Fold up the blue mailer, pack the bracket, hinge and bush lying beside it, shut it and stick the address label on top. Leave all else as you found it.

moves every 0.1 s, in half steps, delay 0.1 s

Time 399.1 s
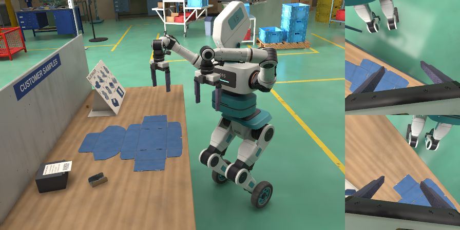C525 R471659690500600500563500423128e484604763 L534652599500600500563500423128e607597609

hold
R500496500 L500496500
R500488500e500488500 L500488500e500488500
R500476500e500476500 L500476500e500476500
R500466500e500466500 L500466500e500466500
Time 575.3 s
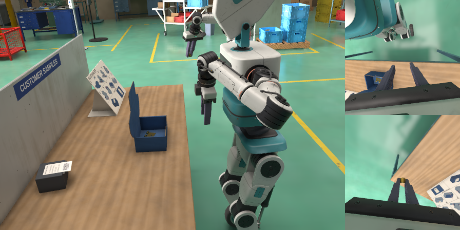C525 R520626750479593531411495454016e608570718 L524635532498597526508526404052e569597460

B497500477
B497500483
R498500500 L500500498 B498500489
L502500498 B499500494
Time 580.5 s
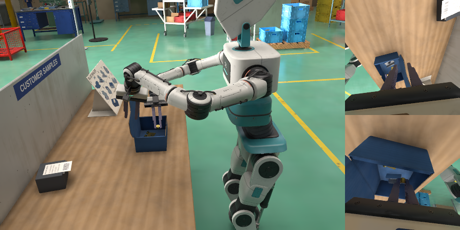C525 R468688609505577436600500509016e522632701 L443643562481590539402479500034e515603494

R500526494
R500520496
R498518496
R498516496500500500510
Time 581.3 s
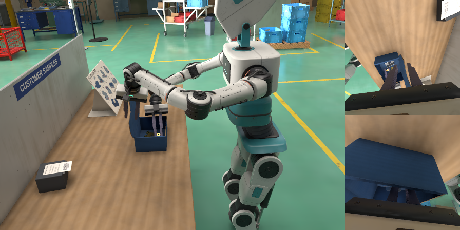C525 R468697607505577436600500508026e522636698 L443643562481590539402479500034e515603494

hold
hold
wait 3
R500478504
R499454510
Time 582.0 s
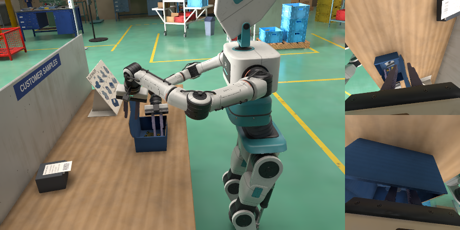C525 R468697607505577436600500508026e522636698 L443643562481590539402479500034e515603494

R499428518e498464522
R498414526502500500500e498456526
R493410534512502503500e494450522
R491412537522504506508e489442515
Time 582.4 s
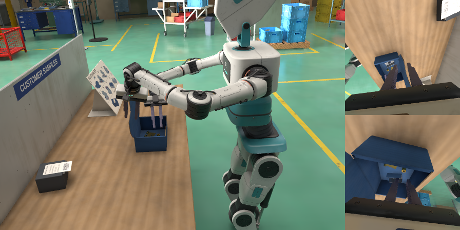C525 R468685610505577436600501508026e522629702 L443643562481590539402479500034e515602494

R489414539531506509500e481428507
R486418543537508509500
R482420545537508509500
R478424546537508509500
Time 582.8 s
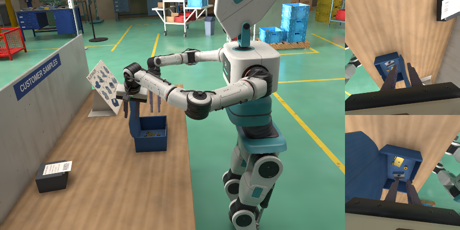C525 R465663620497589455600506504026e519614704 L443643562481590539402479500034e515602494

R470432552539508511500
R459438555539508511500
R449448556539508509500
R443458558537508509500
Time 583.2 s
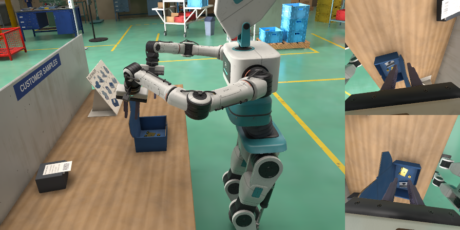C525 R459647631487598483599513500034e514601699 L443643562481590539402479500034e515602494

R439476557533506511500
R440490551527504508500
R461498531516502505500
R487500511
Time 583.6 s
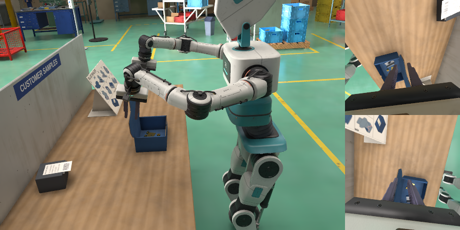C525 R446641643480598508598520500034e510593690 L443643562481590539402479500034e515602494

hold
hold
hold
hold
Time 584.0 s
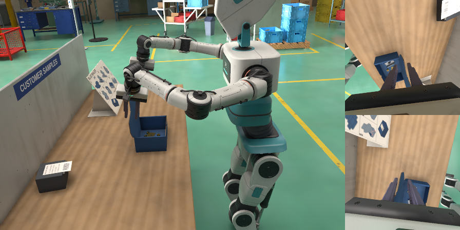C525 R444641645479597510598521500034e509593690 L443643562481590539402479500034e515602494

R500500498
R498502498
hold
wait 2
R496520502 L498520506
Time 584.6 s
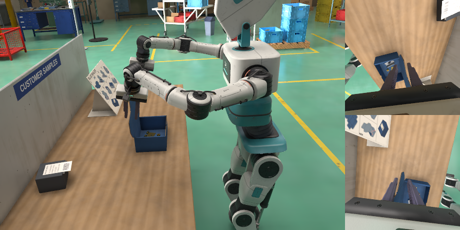C525 R444642644479597510598521500034e509593689 L443643562481590539402479500034e515602494

R492540503e500514504 L495540512
R488550505e500514502 L493546515
R490546505500500500465 L491540517500500500466
R496526502 L495526510
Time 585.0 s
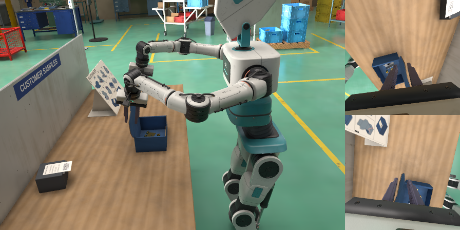C525 R442650645479597511598521500034e509596690 L442651564481590539402479500034e515606495

R498508500
R500500500
L500500500
hold
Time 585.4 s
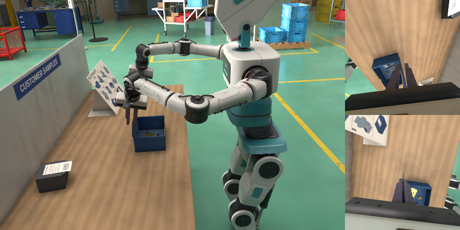C525 R442652645480597510598521500002e509597690 L442653565481590539402479500007e514607496

hold
hold
R504500498498504500500 L504498500500496500500
R520502498495526492500 L522500502505474492500e512494481
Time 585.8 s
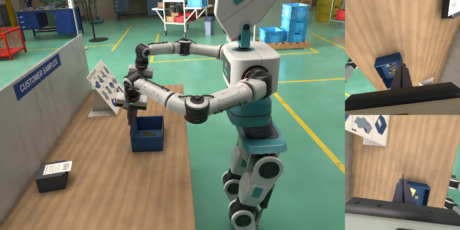C525 R442652646480597511598520500002e509597689 L442653565481590539402480500002e514607496

R539504495491552485500 L540504505509448483500
R543504489489570487500 L545504510511430487500
R537506485488580495500 L541504515511420493500
R532504479488584499500 L536504523510418497500
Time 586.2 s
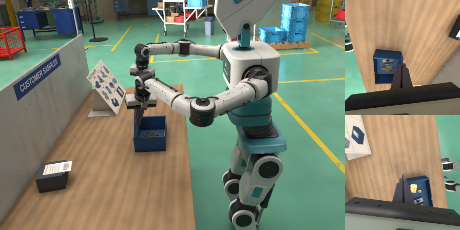C525 R449653644492599510590512459002e508598688 L449654566472589535410488458002e519607490

R530504474488584499500 L532504529510418497500e491532517
R525504470488584499500 L527504532510418497500e474552544
R519504465488590499500 L523504540512412497500e460538567
R515502463488592501500 L517502543512410499500
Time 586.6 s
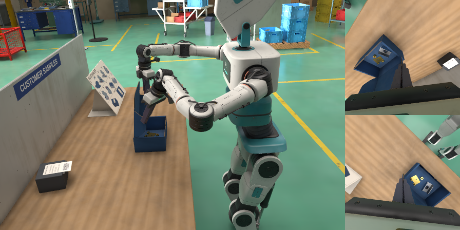C525 R455654639497600505547506412002e508600688 L456655572454587518453494412002e518613492

R509502465488586501500 L509502543510416499500
R507504468490570505500 L507504535510432503500
R515514483492538519500e515510535 L516514519509464519500e493532536
R526522496497512534500 L528524506503490532500e510540495
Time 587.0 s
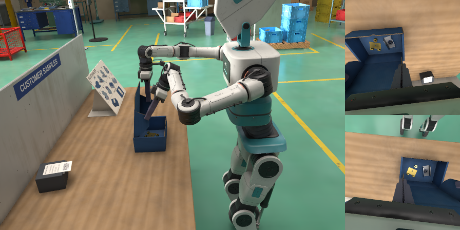C525 R457654631495600500491499400002e508602687 L458655580447585496509501400002e508616511

R532528501499502538500 L532528501501500536500
R530530500499500538500 L528530498501500536500
R526534502501498538500 L524532498499500536500
R524534502501498536500 L522534498497502536500
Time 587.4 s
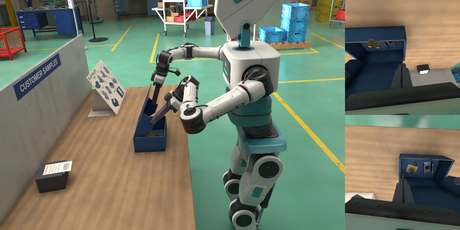C525 R463660631465594499491496401002e514606699 L465662581424565496509505401002e511625509

R522536504503494536500 L518534495497506536500
R520536506507492535500 L515534493495508536500
R517536507509492535500 L513534493491508533500e512524499
R511532507508492531500 L508530495492506529500e508520505
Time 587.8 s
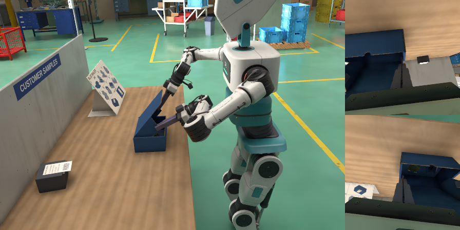C525 R468668632440580500497498400002e520613706 L469670580409541499503503400002e515633507

R506518504503496516500 L506516498497504516500
R502506502
R500502502500500498500
L500498500500500500500
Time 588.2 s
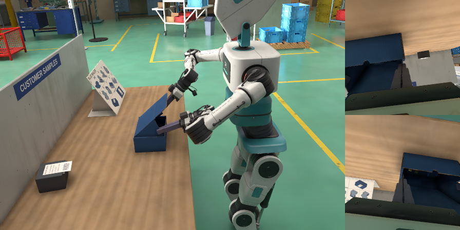C525 R469671632432573500500500400002e522617707 L470673579405531500500500400002e517636508

hold
hold
R500502500500500500518
hold
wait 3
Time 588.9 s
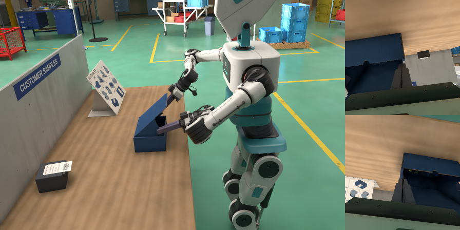C525 R470671633432573500500500400016e522617707 L470673579405531500500500400002e517636508

L500500500
R504494500
R520476500
R529462512502498498500
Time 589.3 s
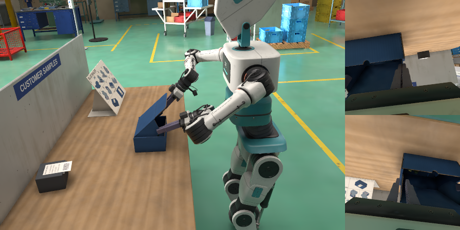C525 R471670633432573500500500400020e522617707 L470673579405532500500500400002e517636507

R520466548506492498500e540462551
R506472575512480497500
R499460566523466492500
R495446540529456490500
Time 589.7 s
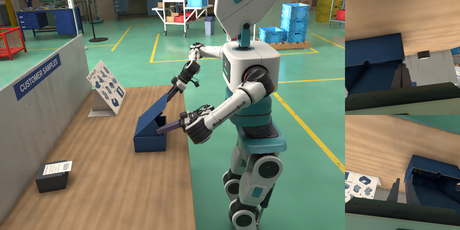C525 R474663644433575498511507401020e530610717 L470673579405531500500500400002e517636507

R491436517531452490500
R490432503533452491500
R487432489533452491500
R488438475533452491540
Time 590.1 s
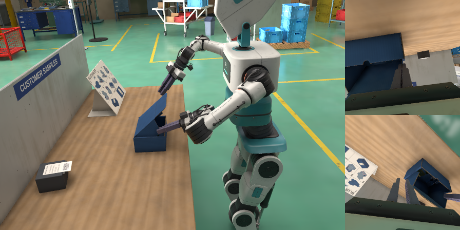C525 R472650647440579494542525413020e537600722 L470673579405531500500500400002e517636507

R489446461533452491540
R488454447533452491540
R489462441533452491540e443454437
R489466439533452491540
